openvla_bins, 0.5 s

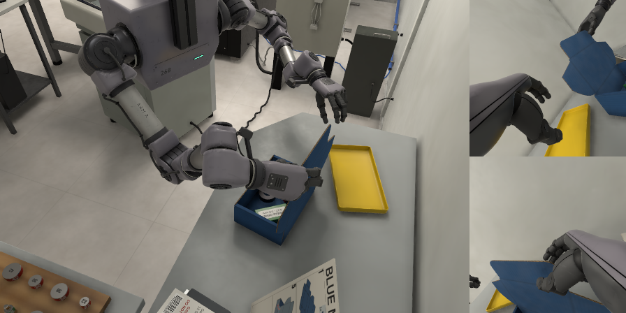R 161 31 835, 50 -6 86, 84 28 -47, 36, tips 15 22 125, 23 73 125, 5 72 125, -11 40 66, -27 37 60. L 313 -120 1149, 24 96 13, -30 -5 95, 64, tips 15 -7 124, 24 -86 125, 5 -86 125, -11 -40 66, -27 -37 60. Base. Camera 1695, 1 -70 -71

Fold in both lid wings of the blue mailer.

128 128 128 128 128 128 47 128 133 128 128 124 128 128 123 128 128 128 128 128 128 128 128 128 128 128 128 128 171 128 128 128 128 128 128 128 128 128 128 128 128 128 128 128 128 128 128
